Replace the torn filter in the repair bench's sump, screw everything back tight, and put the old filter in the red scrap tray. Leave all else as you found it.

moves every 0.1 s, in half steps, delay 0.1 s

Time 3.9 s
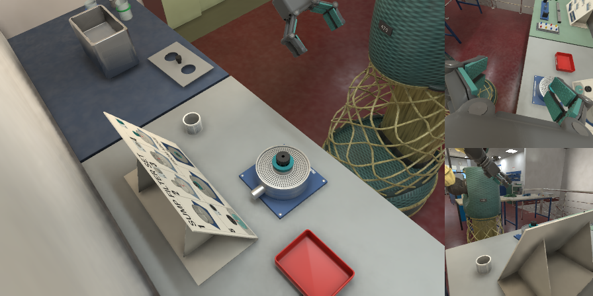C552 R545633439551566445419514442112e535544578

hold
Re488512507
Re473528517
R500500500e463540523
Re460544523
Re460546523
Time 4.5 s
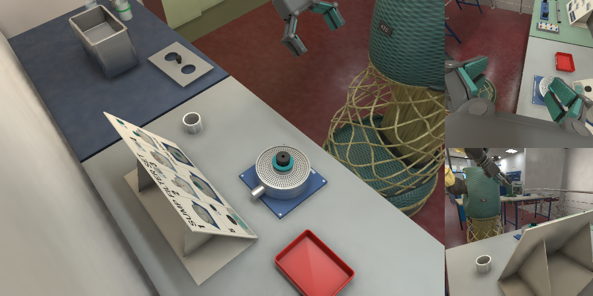C552 R545633439551566445419514442112e530549581

Re461546520
R500498500e462548519
Re464550518
Re463552516
R495506492503500501460e475532497
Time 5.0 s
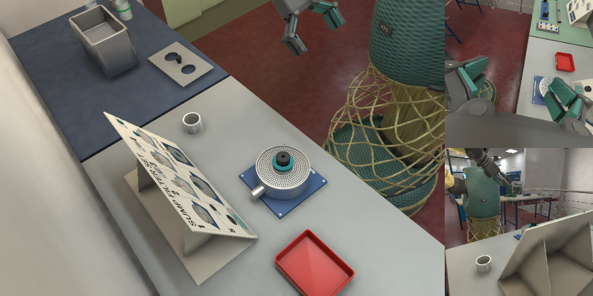C552 R545633439551566445419514442112e520561586

R489518479509502506460e494496468
R482532459516504511460
R473546441525506517467
R465556432530506521500
R462558427531506523500e543448360
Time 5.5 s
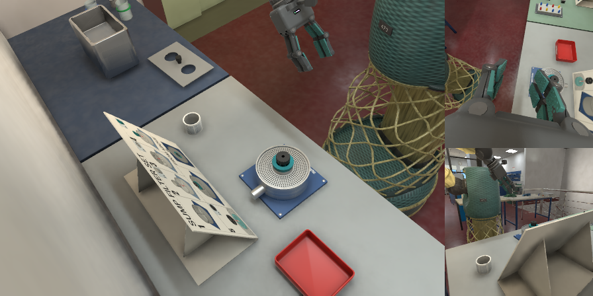C552 R540641429542578454417514447056e520559573

R460558428531508523500e547458355
R460558428531510523500e556464352
R461556430530508526500e561476351
R462558432529508527500e562488353
R463558433528508525500e562500358
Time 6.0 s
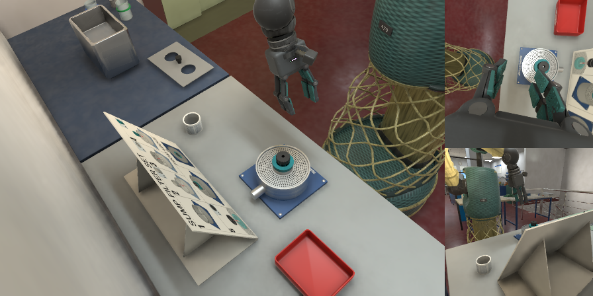C552 R529656410522595478411510456057e532550534

R466558438524508523500e557512368
R469558446521508522500e551522381
R474560455519506519500e538532398
R481552465514504515500e518536427
R487540480508502509500e509526457
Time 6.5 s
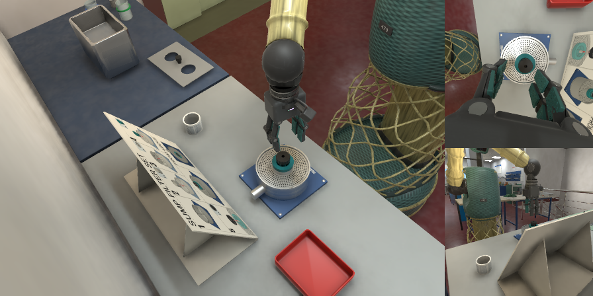C552 R521672396504600498407503463057e544555501

R493526493503502505500e506514475
R499514498e505504490
Re502500496
R500502500
hold
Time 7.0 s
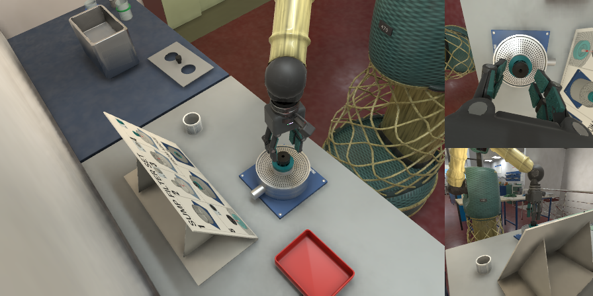C552 R519677394500600500407500464057e545559494

R500500500
hold
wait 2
R501520497
R501538494
R501540494e493520485
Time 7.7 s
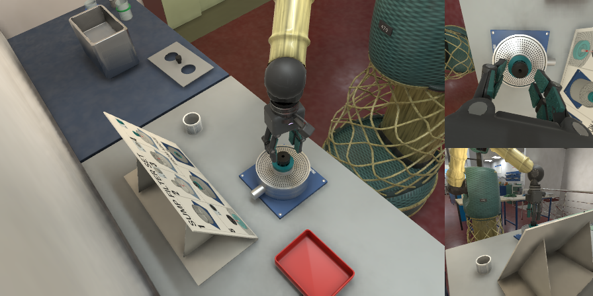C552 R519679394500600500407500464057e545560493

R498528497e493514493
R500518500e497508495
R500510500e498504497
R500506500e499502498
hold
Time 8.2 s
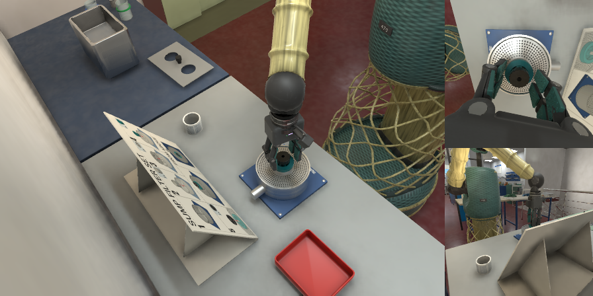C552 R519686393500600500407500464057e544563491

hold
hold
R502500499500500500460
R502500499500500500460
R500500500500500500460
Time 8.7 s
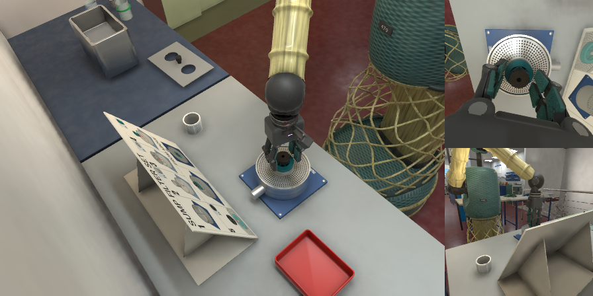C552 R519686393500600500407500464052e544563490

R500500500500500500460
R501500502501500502490
R501500502500500500490
R501500502500486500490
R501500502500462500500e478512514
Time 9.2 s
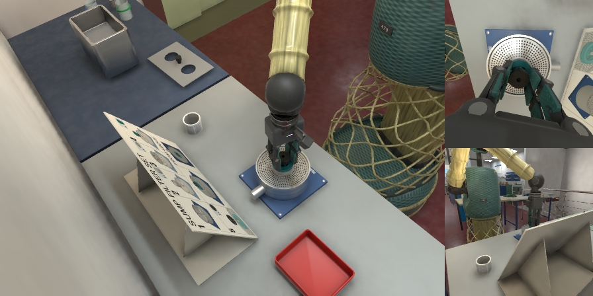C552 R519686393500600500407500463035e544563490

R501500502500434500500
R501500502500410500500e450528529
R501500502498396501500
R501498502498390501500e442540532
R500498500498388501500
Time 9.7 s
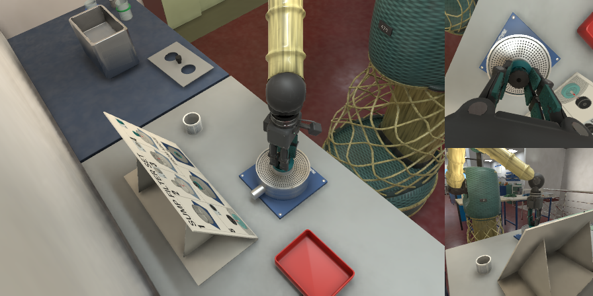C552 R519687393500600501457500410035e534569496

R500498500500390500500e450544529
R500498500500390500500
R500498500499390498500e457542525
R501498502500390500500e458544524
R501498502500392500500
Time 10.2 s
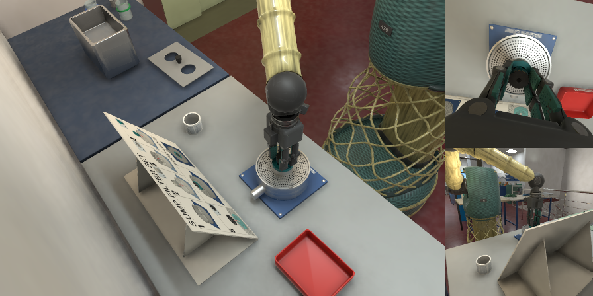C552 R519687393500600501557501418035e521580502

R498498501500392500500e468542517
R498498501500390500500
R498496501500394500500e473540514
R498496501498396501500
R498496501498394501500e477538512
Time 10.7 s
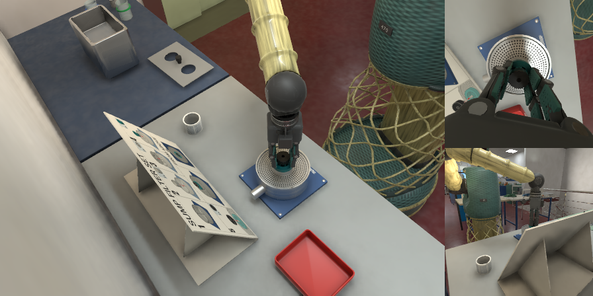C552 R519687393500600501600500505035e513592507

R498496501498396501500
R498496501498396501500e481534512
R498496501498398501500
R498496501498396501500e485530510
R498496501498396501500e485532510
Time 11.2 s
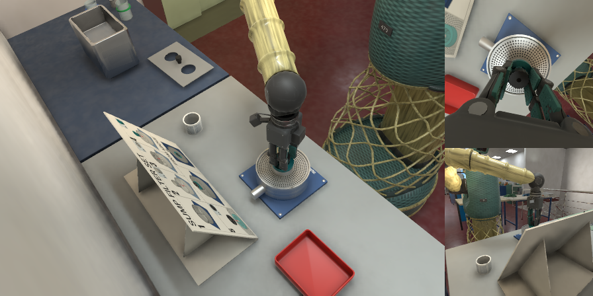C552 R520687393500600501550499587035e508601509

R498496501498398501500
R498496501498398501500e488528507
R498496501498396501500
R498496501498396501500e489526509
R498496501498398501500
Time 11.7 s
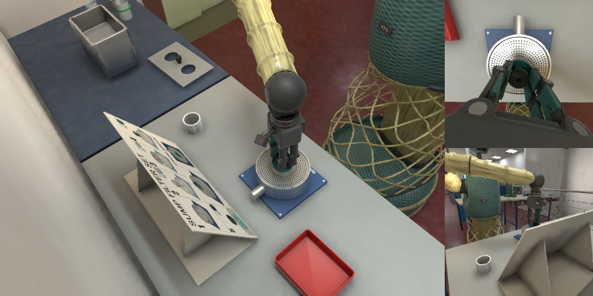C552 R520687393500600501456499590035e505609510

R498496501498404501500e493520507
R498496501498416501500
R498496501497448499500
hold
hold
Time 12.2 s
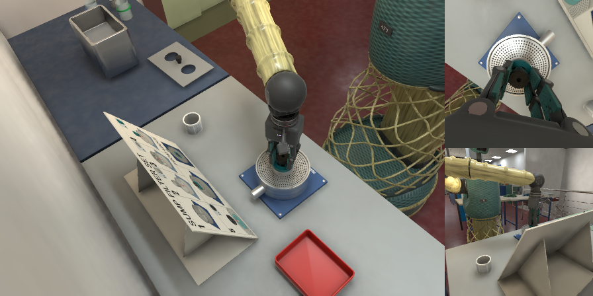C552 R520687393500600501409500541035e504614510

hold
R500500500500500500500
hold
hold
hold
R500500500500500500500
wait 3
R498498501497528499515
R498496501497556499500e500488504
R498496501499580498500
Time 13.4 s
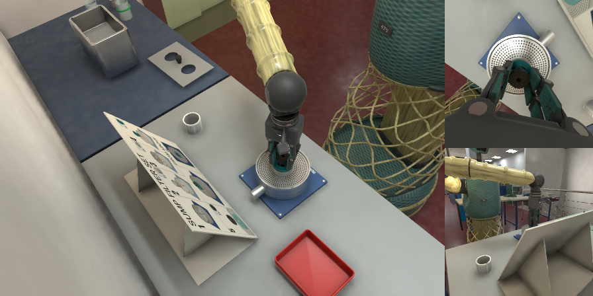C552 R520687393500600501411500546035e504613510

R503498501500596500500e506480499
R502500499500604500500
R502502499499604498500e510474496
R500498500501604497500e510474496
R503498501502602499500
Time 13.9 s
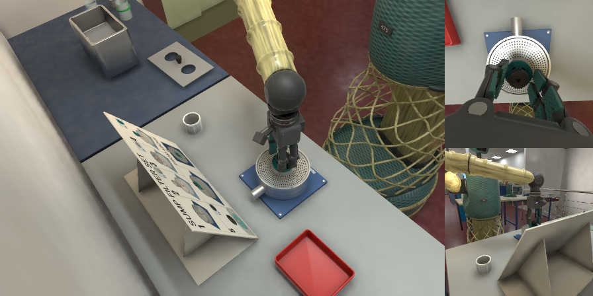C552 R519686393500600500479500598050e505607510

R500500500500604500500e513468494
R502500499500604500500e511474495
R500500500500604500500
R500498500500604500500e515470493
R503498501499602498500
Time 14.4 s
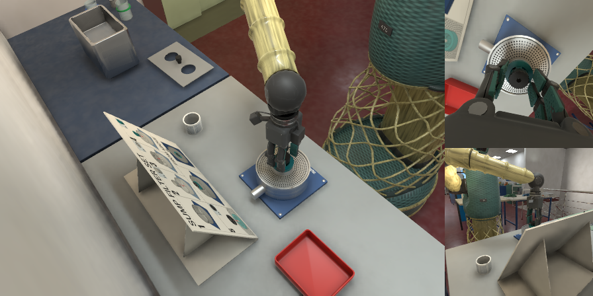C552 R519686393500600500570500571050e509598508

R501500502499602498500
R500500500502606499500e521464489
R502498499502608499500
R500500500500608500500e526462489
R500498500500608500500
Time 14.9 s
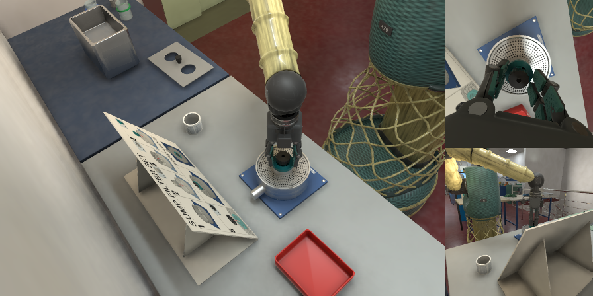C552 R519686393500600501598500480050e515589506

R500498500499610498500e531460485
R502500499499610498500e533460484
R502502499500608500500e535462481
R500498500500608500500
R501498502500608500500e543458478
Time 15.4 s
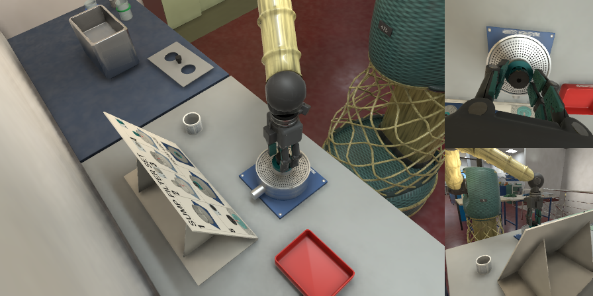C552 R519687393500600500533500406050e524578502

R501500502502608499500
R500500500501608497500e550464474
R499500498500608500500e551464473
R500498500500604500500
R503498501500592500500e550472474
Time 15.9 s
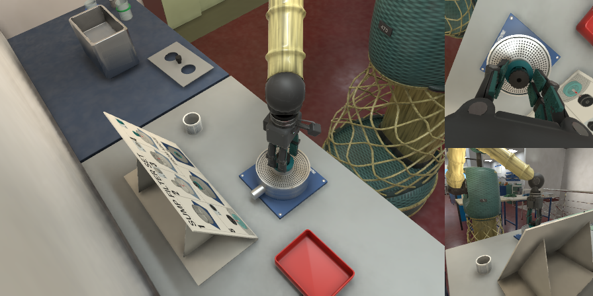C552 R519686393500600500436500423050e537567495

R500500500500570500500
R500500500500534500500
hold
hold
R500500500500474500460
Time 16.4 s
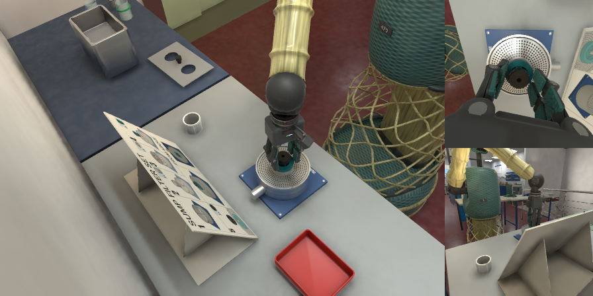C552 R519686393500600500407500465050e545563490

R500500500500446500460e468514517
R498500501500420500460
R501500502500400500490e444532530
R501500502498392501490
R500498500498390501490e445540532
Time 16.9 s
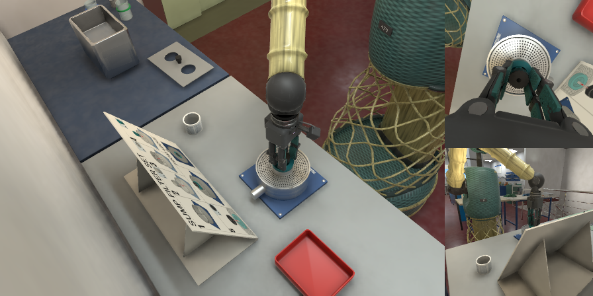C552 R519686393500600500440500420035e536568495

R500498500500390500500
R500498500500390500500e450544529
R500498500500392500500
R500498500500392500500e458544524
R500498500500392500500
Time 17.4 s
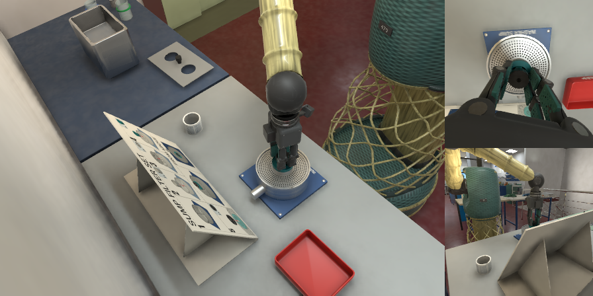C552 R519686393500600500539501408035e523579502

R500498500500392500500e465542519
R500498500500390500500
R500498500498390501500e470542516
R498498501498392501500
R498496501498394501500e477538512
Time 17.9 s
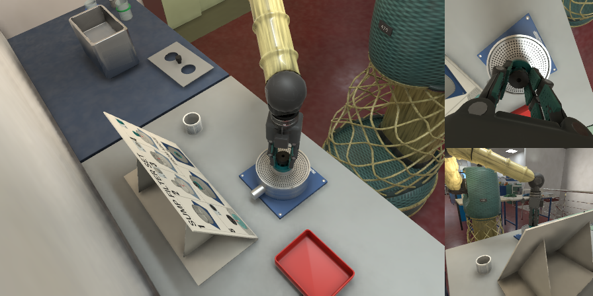C552 R519686393500600500599500485035e514590506

R498496501498396501500
R498496501498396501500e480534510
R498496501498396501500
R498496501498396501500e485530510
R498496501498396501500e485534510
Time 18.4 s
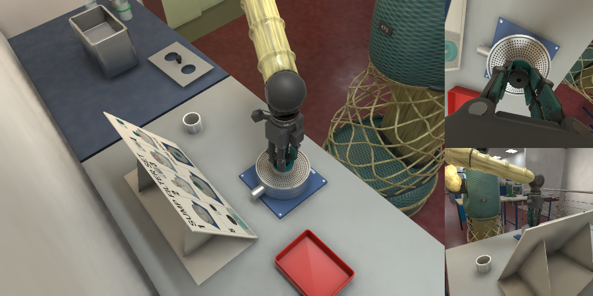C552 R519686393500600501566499575035e509600509

R498496501498396501500
R498496501498398501500e488526507
R498496501498396501500e486530508
R498496501498396501500
R498496501498396501500e489526509
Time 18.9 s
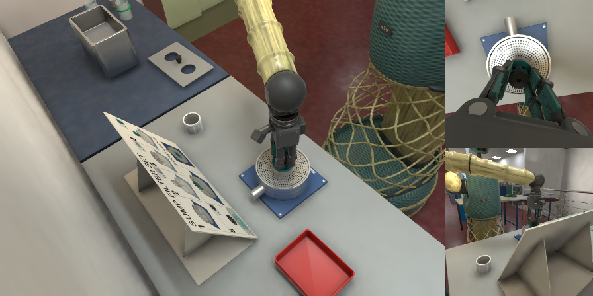C552 R520686393500600501474499597035e505608510

R498496501498400501500
R498496501497410499500e493518507
R498496501497432499500
R498496501497466499500
hold
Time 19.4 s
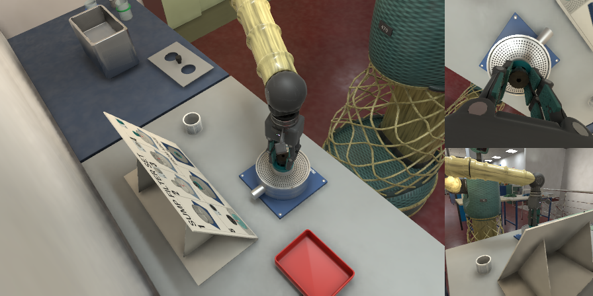C552 R520686393500600501410499544035e504613510

hold
R500500500500500500500
hold
hold
hold
R500500500500500500500
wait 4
R498498501497528499515
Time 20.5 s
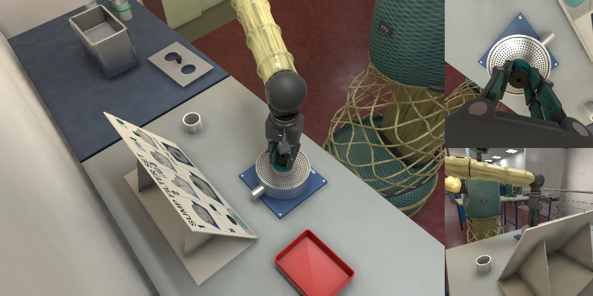C552 R520686393500600501408499539035e504614510

R498496501497556499500e500488504
R500496500500580500500
R504500500500596500500e508476495
R502500499500602500500e508478497
R501500502499604498500
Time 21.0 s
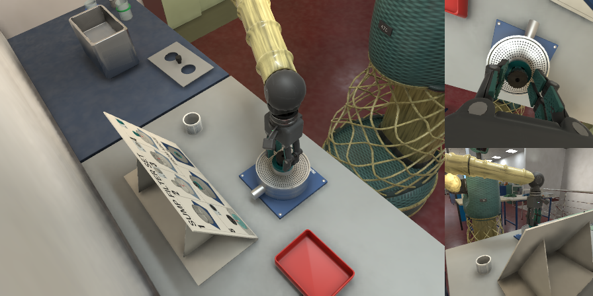C552 R519686393499600500443500582050e505609510

R500500500499606498500e510472496
R502498499499604498500e510474496
R500500500502604499500e511474495
R501498502502604499500
R500500500500602500500e515470493
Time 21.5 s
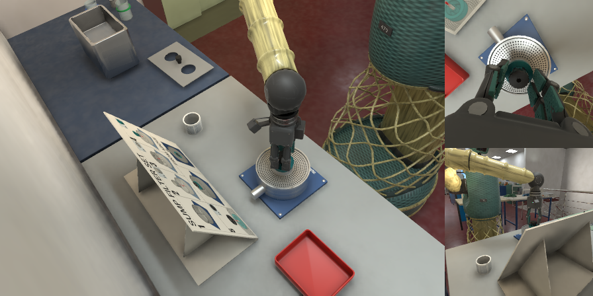C552 R519686393500600500538500593050e507602509

R502498499500602500500
R502500499499604498500e516468492
R500498500500604500500
R501500502502604499500e520466490
R502500499499606498500
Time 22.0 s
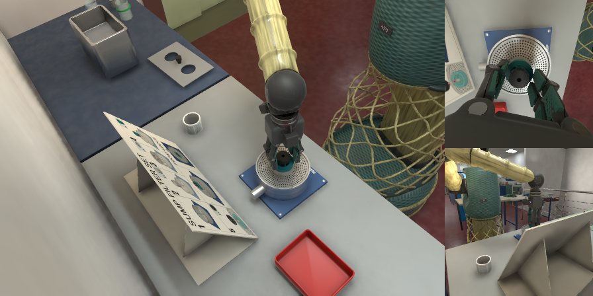C552 R519686393500600500598500520050e512592507

R500500500499608498500e524464490
R500498500500608500500e528464488
R500498500500610500500
R502500499502610499500e536458482
R503500501501608497500
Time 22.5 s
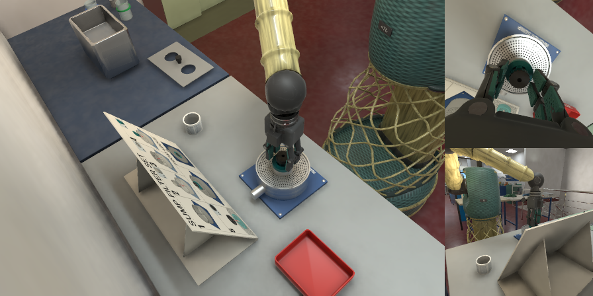C552 R519686393500600500568500427050e520582504

R500500500500610500500e538460481
R500498500500608500500
R500500500500610500500
R500500500500608500500e550462474
R502498499500608500500
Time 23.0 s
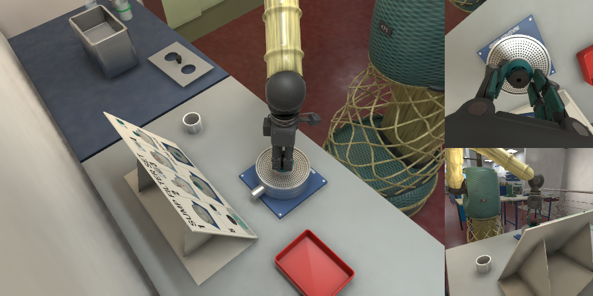C552 R519686393500600500472500404050e532571497

R501498502500604500500e551468473
R501500502500592500500
R500500500500568500500
R500500500500534500500
R500500500
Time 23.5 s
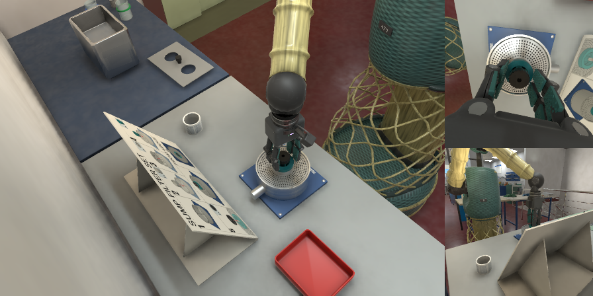C552 R519686393500600500408500461050e545563490

hold
hold
R502500499500474500460
R500500500500446500460e465516519
R498500501500420500460
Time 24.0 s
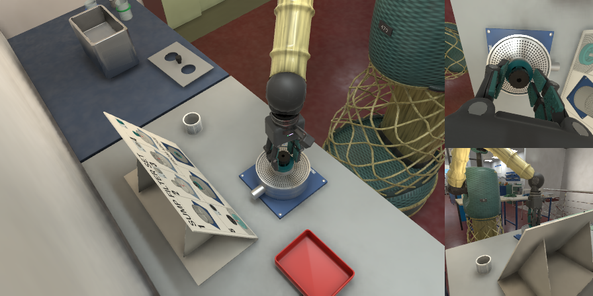C552 R520686393500600500410500457049e544563490

R499500503500400500464e444534530
R501500502500392500500
R498498501500390500500e444542530
R498498501500392500500
R498498501500392500500e450544526
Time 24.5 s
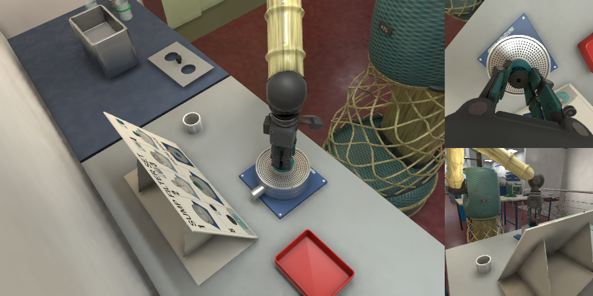C552 R519686393500600500478500402035e531572498

R500498500500390500500
R498498501500390500500e457544522
R500498500500390500500
R498498501500392500500e464544518
R500498500498392501500
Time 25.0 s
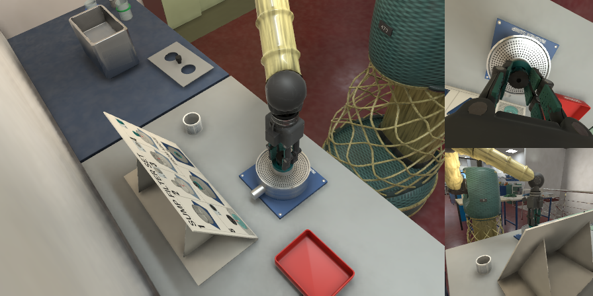C552 R519686393500600500573500431035e519583504

R500498500498392501500e472540515
R500498500498394501500e473542514
R500496500498396501500
R500496500498396501500e480534510
R500496500498396501500e479536511
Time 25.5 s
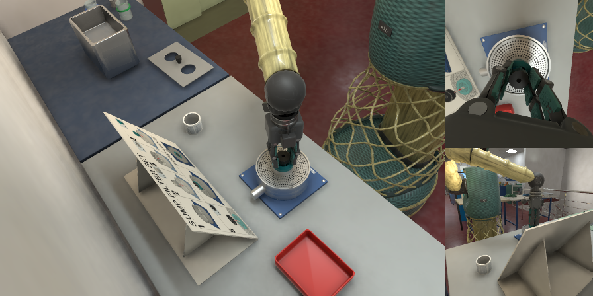C552 R519686393500600501597500525035e512594507

R500496500498396501500e480536510
R500496500498396501500
R500496500498396501500e486528508
R500496500498396501500
R500496500498396501500e488528507
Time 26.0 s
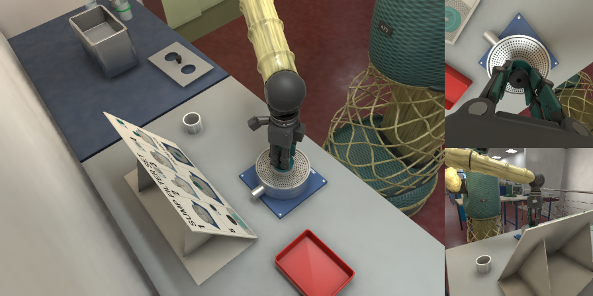C552 R519686393500600501532499595035e507603509

R500496500498398501500
R498496501497396499500e487528510
R499496503497396499500e487528510
R499496503497400499500e489524509
R499496503497410499500
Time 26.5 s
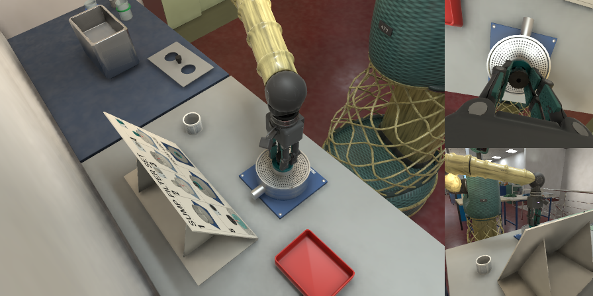C552 R519686393500600501439499579035e505611510

R499496503497432499500e493516507
R499496503497466499500
hold
hold
R501498502500500500500
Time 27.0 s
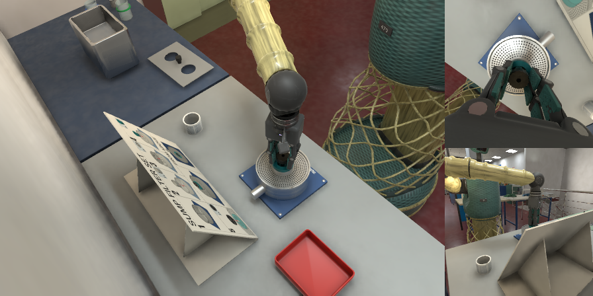C552 R520686392499600500409499540035e503614511

hold
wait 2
R499498503499526498515
R498496504499554498500e501490502
R498496504499580498500
R502496499499596498500e506478499
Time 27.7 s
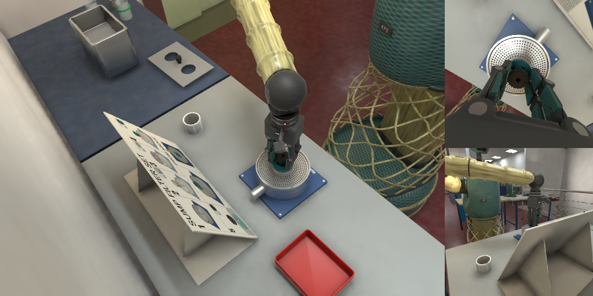C552 R519686393499600500418499557046e504613511

R503500498502602499500
R502502499501604497500e508478495
R500500500499604498500e507478500
R501500502500604500500e510476496
R503500501500604500500
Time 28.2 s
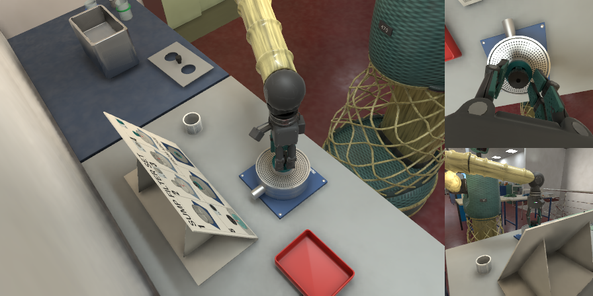C552 R519686393500600500499500600050e506606510

R502500499500602500500e513470494
R500498500499604498500
R500498500501604497500e515470493
R500498500502604499500e516470492
R502500499500604500500
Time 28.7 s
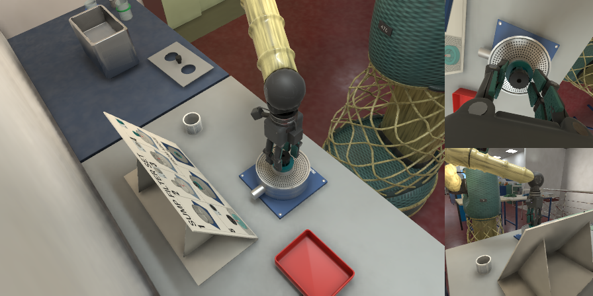C552 R519686393500600500582500557050e509598509

R501500502500604500500e519464493
R501498502500606500500
R500500500499608498500e525462487
R502500499499608498500e525464487
R500500500502610499500
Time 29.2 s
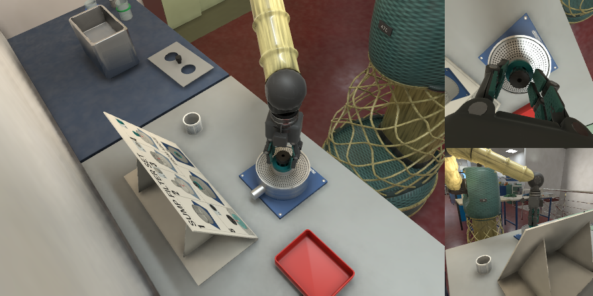C552 R519686393500600500592500461050e516587506

R500498500502610499500e533460482
R502498499500608500500
R500500500500608500500e539460483
R501500502500608500500
R500500500499608498500e543460478
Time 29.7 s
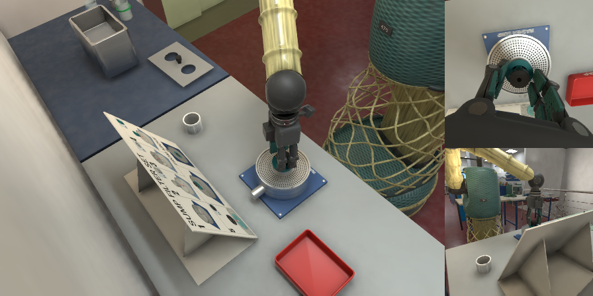C552 R519686393500600500513500401050e525576501

R502498499500608500500e546462476
R500500500500610500500
R500500500500604500500e553466472
R500498500500592500500
R499500503500570500500
